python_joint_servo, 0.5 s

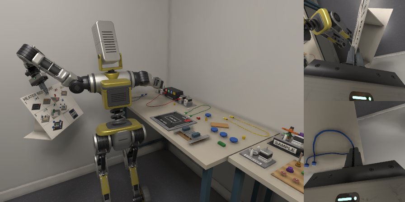R joints 58 49 -60 116 -122 92 -126, 455 -193 48, 31 2 -95, -8 100 0, 3. L joints 11 134 -28 107 -33 96 138, 219 420 220, -39 -33 -86, 44 75 -49, 3. Torso joints 336. Base. Camera -1192 245 573, 87 -38 -32, -40 -92 0
right.servo_j([1.013, 0.847, -1.051, 2.029, -2.126, 1.611, -2.203])
right.gripper.move(0.003)
left.servo_j([0.188, 2.338, -0.487, 1.861, -0.573, 1.668, 2.416])
left.gripper.move(0.003)
torso.move(0.336)
base.move(0.000, 0.000, 0.000)

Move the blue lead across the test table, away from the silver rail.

right.servo_j([0.965, 0.839, -1.087, 2.001, -2.177, 1.551, -2.206])
right.gripper.move(0.018)
left.servo_j([0.186, 2.337, -0.485, 1.858, -0.570, 1.672, 2.415])
left.gripper.move(0.000)
